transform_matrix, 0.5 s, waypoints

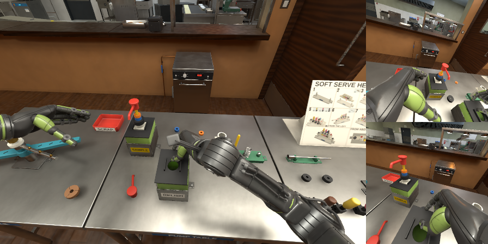R 405 103 1006, 0 52 -86, 99 13 8, 15, tips 15 25 124, 15 65 125, 6 45 63, -10 43 56, -22 42 51. L 363 374 1116, 25 -73 -64, -94 -33 0, 96, tips 15 12 123, 21 -106 124, 4 -106 125, -13 -107 122, -28 -104 102. Base. Head 11 43. Camera 103 18 1435, 72 13 -68, 18 -98 0
right matrix: -0.150 0.989 0.002 0.405 0.846 0.127 0.518 0.103 0.512 0.079 -0.855 1.006; gripper: 0.015; thumb: 0.015 0.025 0.124; index: 0.015 0.065 0.125; middle: 0.006 0.045 0.063; ring: -0.010 0.043 0.056; little: -0.022 0.042 0.051
left matrix: 0.209 -0.945 0.252 0.363 -0.604 -0.327 -0.727 0.374 0.769 0.000 -0.639 1.116; gripper: 0.096; thumb: 0.015 0.012 0.123; index: 0.021 -0.106 0.124; middle: 0.004 -0.106 0.125; ring: -0.013 -0.107 0.122; little: -0.028 -0.104 0.102
base: 0.000 0.000 0.000
head: 0.184 0.746

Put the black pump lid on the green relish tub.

right matrix: -0.162 0.987 0.005 0.409 0.831 0.134 0.541 0.103 0.533 0.092 -0.841 1.007; gripper: 0.000; thumb: 0.016 0.036 0.121; index: 0.017 0.054 0.121; middle: 0.006 0.044 0.063; little: -0.021 0.042 0.051
